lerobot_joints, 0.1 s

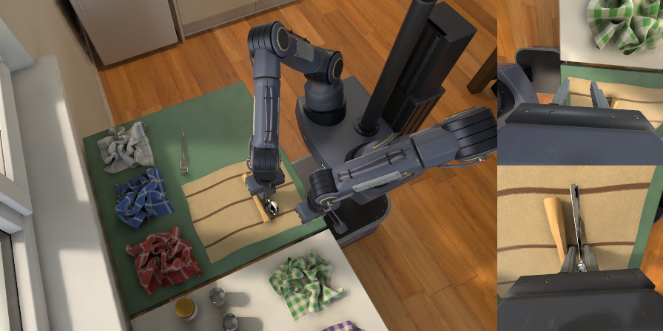R joints -27 52 17 88 -33 60 -27, 428 82 817, 0 1 -100, -100 4 0, 17. L joints 13 7 16 120 -26 58 -73, 353 240 879, 0 0 -100, 100 -3 0, 40. Torso joints 406. Base. Camera 651 490 1867, -19 -44 -88, -90 44 -3
{"right_j1.pos": -27.1, "right_j2.pos": 51.9, "right_j3.pos": 17.5, "right_j4.pos": 87.5, "right_j5.pos": -33.5, "right_j6.pos": 60.2, "right_j7.pos": -26.6, "right_grip.pos": 15, "left_j1.pos": 12.6, "left_j2.pos": 6.9, "left_j3.pos": 16.5, "left_j4.pos": 119.6, "left_j5.pos": -26.0, "left_j6.pos": 57.8, "left_j7.pos": -73.1, "left_grip.pos": 36, "t1.pos": 405.5, "forward.pos": 0.0, "left.pos": 0.0, "turn_left.pos": 0.0}

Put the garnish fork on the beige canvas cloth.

{"right_j1.pos": -27.2, "right_j2.pos": 50.6, "right_j3.pos": 17.9, "right_j4.pos": 87.1, "right_j5.pos": -32.9, "right_j6.pos": 61.8, "right_j7.pos": -27.0, "right_grip.pos": 15, "left_j1.pos": 12.6, "left_j2.pos": 6.9, "left_j3.pos": 16.5, "left_j4.pos": 119.6, "left_j5.pos": -26.0, "left_j6.pos": 57.8, "left_j7.pos": -73.1, "left_grip.pos": 36, "t1.pos": 405.5, "forward.pos": 0.0, "left.pos": 0.0, "turn_left.pos": 0.0}
